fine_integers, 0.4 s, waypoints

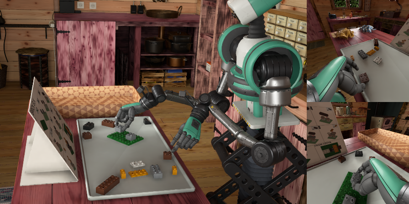R 559 -115 49, 39 41 -82, 73 -69 0, 15, tips 15 27 124, 15 67 125, 7 45 62, -10 42 56, -22 42 51. L 351 94 57, 58 -4 -81, -6 -100 0, 29, tips 15 -16 124, 15 -77 125, 6 -43 74, -10 -40 66, -22 -39 59. Base. Camera 556 1507 711, -8 -95 -32, -100 7 4
55881,-11500,4860,-25684,-11086,-8017,1452,1529,2677,12382,1540,6735,12514,655,4523,6246,-1010,4193,5628,-2181,4151,5102,35085,9382,5711,29701,-893,9484,2895,1537,-1637,12431,1507,-7722,12542,597,-4342,7408,-976,-4039,6605,-2158,-3911,5941,0,0,0

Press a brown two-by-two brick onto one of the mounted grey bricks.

55904,-11333,3786,-25750,-10982,-8034,28,1706,4756,11726,1854,4527,11806,658,4442,6300,-1058,4145,5680,-2114,4066,5166,36722,9408,3444,29704,-892,9488,2419,1537,-2037,12431,1507,-7322,12542,574,-4369,7380,-984,-4065,6559,-2110,-3923,5864,8,3,0
